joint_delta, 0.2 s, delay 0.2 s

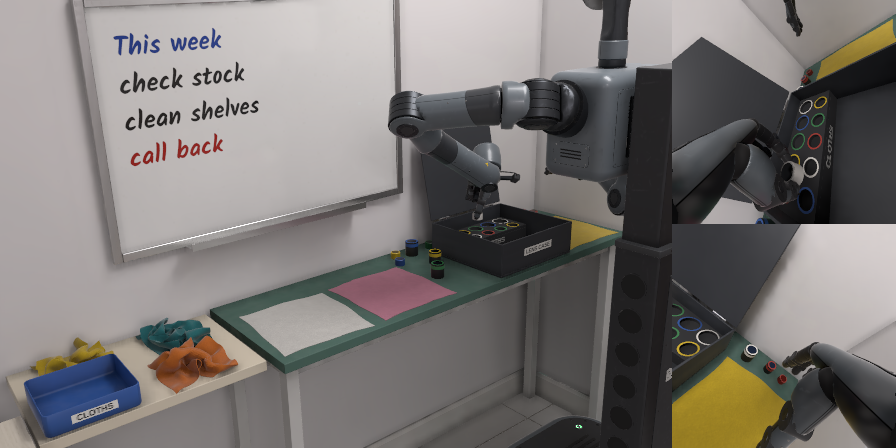R joints -2 -9 22 135 7 -95 -23, 423 -362 196, 0 0 -100, 100 0 0, 96, tips 17 -13 122, 29 106 123, 6 107 125, -18 107 121. L joints 74 59 -113 130 4 -49 80, 438 29 147, 18 9 -98, -70 71 -6, 13, tips 18 -25 124, 25 -65 125, 6 -45 63, -14 -43 56. Torso joints 717. Base. Camera -890 1463 740, 78 -54 -30, -58 -81 -5

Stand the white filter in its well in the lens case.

R499499499501500500500500 L465402503379476522531487t503488497i499512496m500500500r500500500 B500500500
